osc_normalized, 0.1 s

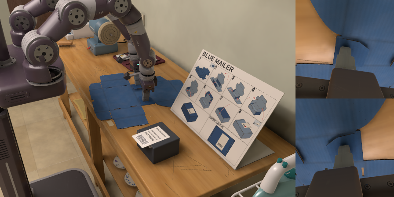R 486 -138 20, 5 18 -98, -21 -96 -19, 0. L 523 20 17, -3 -19 -98, -20 -96 19, 0. Base. Camera -54 -1175 724, 40 76 -52, 88 -47 0

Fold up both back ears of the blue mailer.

[0.000, 0.000, -0.003, 0.000, 0.000, 0.000, 0.99, 0.033, 0.026, 0.000, 0.000, 0.003, 0.029, 0.99, 0.000, 0.000, 0.000]
